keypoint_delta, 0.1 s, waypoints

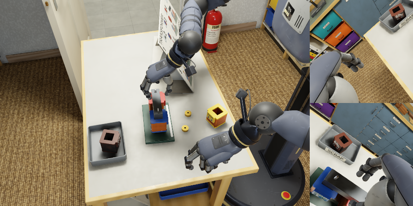R -8 717 680, 0 100 0, -99 0 -13, 46, tips 15 16 124, 24 78 126, 6 77 126, -10 41 66, -21 39 60. L 127 686 390, 0 100 0, 99 0 10, 81, tips 15 1 124, 24 -94 125, 6 -95 126, -10 -40 66, -21 -39 60. Base. Camera 888, -2 75 66, 100 3 0

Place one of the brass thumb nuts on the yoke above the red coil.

R534490510487500507512500495t500510499i499495500m500495499r500500500l500500500 L500499501496500498504500500t500500500i500499500m500500500r500500500l500500500 B500500500
